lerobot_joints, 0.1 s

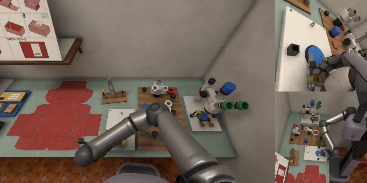R joints 70 -17 66 103 -123 -114 164, 249 143 46, 0 0 -100, 77 -63 0, 15, tips 14 25 104, 21 50 105, 5 54 105, -8 36 47. Torso joints 821. Base. Camera 124 8 684, 59 5 -81, 8 -100 0
{"j1.pos": 70.0, "j2.pos": -17.0, "j3.pos": 66.4, "j4.pos": 102.5, "j5.pos": -122.7, "j6.pos": -113.8, "j7.pos": 164.3, "grip.pos": 18, "thumb_x.pos": 13.9, "thumb_y.pos": 25.0, "thumb_z.pos": 104.3, "index_x.pos": 20.7, "index_y.pos": 50.2, "index_z.pos": 104.8, "middle_x.pos": 5.0, "middle_y.pos": 54.4, "middle_z.pos": 105.2, "ring_x.pos": -8.3, "ring_y.pos": 35.8, "ring_z.pos": 46.9, "t1.pos": 820.8, "forward.pos": 0.0, "left.pos": 0.0, "turn_left.pos": 0.0}

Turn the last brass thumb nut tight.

{"j1.pos": 80.2, "j2.pos": -14.4, "j3.pos": 60.1, "j4.pos": 115.5, "j5.pos": -132.7, "j6.pos": -100.8, "j7.pos": 145.9, "grip.pos": 19, "thumb_x.pos": 13.9, "thumb_y.pos": 23.0, "thumb_z.pos": 104.3, "index_x.pos": 20.7, "index_y.pos": 51.2, "index_z.pos": 104.8, "middle_x.pos": 5.0, "middle_y.pos": 55.4, "middle_z.pos": 105.2, "ring_x.pos": -8.3, "ring_y.pos": 35.8, "ring_z.pos": 46.8, "t1.pos": 819.3, "forward.pos": -0.1, "left.pos": 0.0, "turn_left.pos": 0.0}
